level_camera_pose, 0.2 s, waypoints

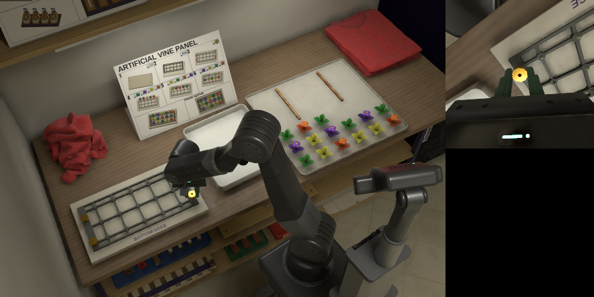R -179 1458 941, 0 100 0, -100 0 -2, 25. Base. Camera 1520, -4 79 61, 100 5 0
R455865485500600500400500498025 B500500500

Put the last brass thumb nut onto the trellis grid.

R455866485500600500400500498019
